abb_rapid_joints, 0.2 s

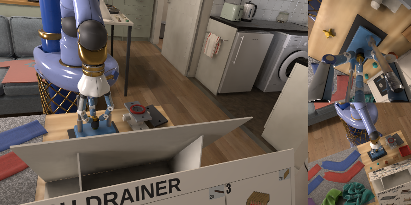R joints 23 28 7 109 -5 43 0, 477 -129 883, 0 0 -100, 97 -23 0, 24, tips 0 -20 146, 18 10 146, -17 10 146. Torso joints 503. Base. Camera 980 -381 1285, -61 61 -52, 65 75 12
MoveAbsJ [23.1,27.6,7.3,109.4,-5.0,43.0,0.4], vmax, fine, tool0;
g_MoveTo 24.2;
Set_thumb [0.0,-19.9,146.2];
Set_index [18.2,10.0,145.9];
Set_middle [-17.0,10.0,146.0];
Set_torso [503.1];
Set_base [0.0,0.0,0.0];

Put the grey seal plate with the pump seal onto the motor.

MoveAbsJ [23.2,26.4,7.4,109.0,-4.8,44.6,0.2], vmax, fine, tool0;
Set_thumb [0.0,-20.4,146.2];
Set_index [17.7,9.9,145.8];
Set_middle [-17.2,10.4,146.1];
Set_base [0.2,0.1,0.0];
